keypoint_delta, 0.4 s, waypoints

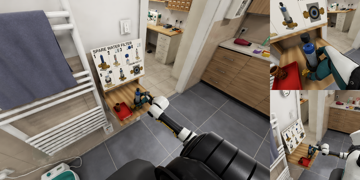R 28 619 526, -70 71 10, 14 -1 99, 69, tips 15 4 124, 24 88 126, 6 89 125, -10 40 66, -22 39 60. Base. Head -35 43. Camera 684, 1 69 72, 100 -1 0

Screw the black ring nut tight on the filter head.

R500500537537500438471501426t500503500i500498500m500498500r500500499l500500500 B500500500
